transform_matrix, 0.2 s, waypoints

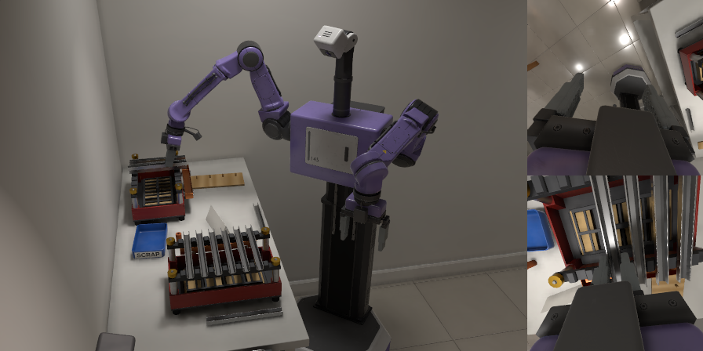R 330 -585 1065, 17 -20 -97, -75 -66 0, 19. L 601 301 1162, 0 0 -100, 0 -100 0, 94. Base. Camera 1759 678 1975, -76 -45 -46, -50 86 -1
right matrix: 0.637 -0.752 0.170 0.330 -0.726 -0.660 -0.195 -0.585 0.259 0.001 -0.966 1.065; gripper: 0.019
left matrix: 1.000 0.000 0.000 0.601 0.000 -1.000 0.000 0.301 0.000 0.000 -1.000 1.162; gripper: 0.094
base: 0.000 0.000 0.000

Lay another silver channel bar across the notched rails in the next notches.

right matrix: 0.636 -0.753 0.171 0.329 -0.726 -0.658 -0.197 -0.585 0.261 0.001 -0.965 1.047; gripper: 0.000
left matrix: 1.000 0.000 -0.001 0.601 0.000 -1.000 0.001 0.301 -0.001 -0.001 -1.000 1.162
